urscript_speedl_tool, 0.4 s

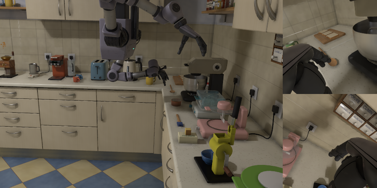R 250 159 1293, 0 100 0, 98 0 -21, 96, tips 15 -12 123, 26 105 124, 5 106 125, -16 106 122, -40 102 103. L 212 497 2079, 40 91 8, -22 18 -96, 96, tips 15 12 123, 26 -105 124, 5 -106 125, -16 -106 122, -40 -102 103. Base. Camera 1539, 1 28 96, 100 -2 0

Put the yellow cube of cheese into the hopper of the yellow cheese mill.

speedl(in_tool([0.000, 0.000, 0.000, 0.00, 0.00, 0.00]), a=5) # right
rq_move(0) # right
set_thumb([0.000, 0.000, 0.000]) # right
set_index([0.000, 0.000, 0.000]) # right
set_middle([0.000, 0.000, 0.000]) # right
set_ring([0.000, 0.000, 0.000]) # right
set_little([0.000, 0.000, 0.000]) # right
speedl(in_tool([0.000, 0.000, 0.000, 0.00, 0.00, 0.00]), a=5) # left
rq_move(0) # left
set_thumb([0.000, 0.000, 0.000]) # left
set_index([0.000, 0.000, 0.000]) # left
set_middle([0.000, 0.000, 0.000]) # left
set_ring([0.000, 0.000, 0.000]) # left
set_little([0.000, 0.000, 0.000]) # left
set_base([0.005, 0.002, 0.030])
